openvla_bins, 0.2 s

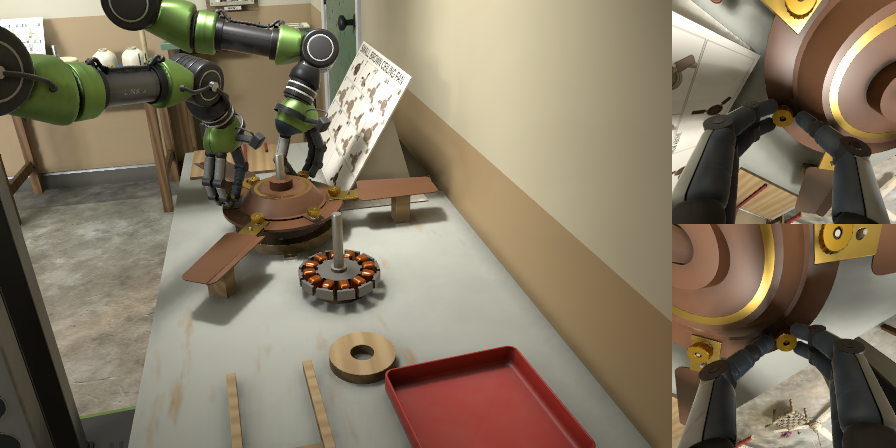R -199 -55 1101, 1 91 40, -40 37 -84, 20, tips 0 -21 145, 12 16 147, -12 17 147. L -68 -107 1194, 8 87 49, -75 37 -55, 20, tips 0 22 145, 12 -15 146, -12 -16 147. Base. Camera 526, -4 -89 -45

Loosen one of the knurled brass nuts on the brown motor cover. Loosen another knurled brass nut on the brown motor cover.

128 128 128 127 100 115 32 128 130 127 128 128 128 128 127 127 128 128 128 127 100 113 37 128 127 128 128 129 128 128 127 128 128 128 128
